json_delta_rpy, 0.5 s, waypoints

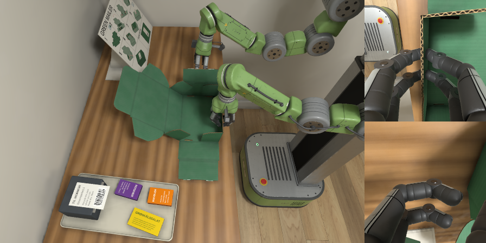R 568 -203 68, 14 9 -99, 0 100 9, 63, tips 18 25 94, 18 104 128, -18 105 126, -18 22 98. L 482 96 63, 0 0 -100, 100 -5 0, 0, tips 18 5 145, 18 -8 146, -18 -7 145, -18 6 145. Base. Camera 625 634 867, 1 -55 -83, -100 -2 0

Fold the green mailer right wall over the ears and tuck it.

{"right": {"position": {"x": -3.1, "y": -81.2, "z": -0.6}, "rotation": {"roll": -7.3, "pitch": 0.1, "yaw": -0.6}, "grip": 0.51, "thumb": {"thumb_x": 0.0, "thumb_y": -0.2, "thumb_z": -0.2}, "index": {"index_x": 0.0, "index_y": 3.7, "index_z": -4.6}, "middle": {"middle_x": 0.0, "middle_y": -2.3, "middle_z": 2.9}, "ring": {"ring_x": 0.0, "ring_y": -0.1, "ring_z": 0.5}}, "left": {"position": {"x": -0.1, "y": -0.2, "z": -0.6}, "rotation": {"roll": 0.1, "pitch": 0.0, "yaw": -0.1}, "thumb": {"thumb_x": -0.5, "thumb_y": -21.1, "thumb_z": -13.0}, "index": {"index_x": 1.0, "index_y": 34.7, "index_z": -24.7}, "middle": {"middle_x": 1.0, "middle_y": 28.1, "middle_z": -18.0}, "ring": {"ring_x": 1.0, "ring_y": -26.9, "ring_z": -16.0}}, "base": {"forward": 0.1, "left": 0.0, "turn_left": 0.0}}
